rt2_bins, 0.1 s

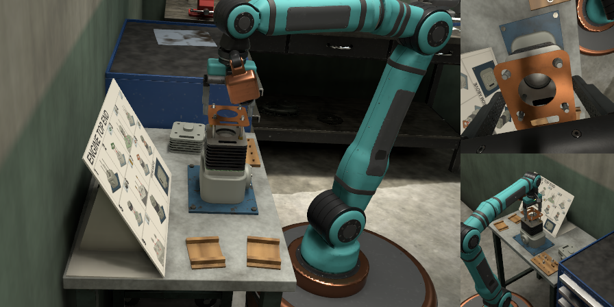R 441 99 224, 0 0 -100, -100 7 0, 96. Camera 665 1305 728, -17 -88 -45, -98 15 9

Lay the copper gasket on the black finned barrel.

0 128 129 120 128 128 128 40
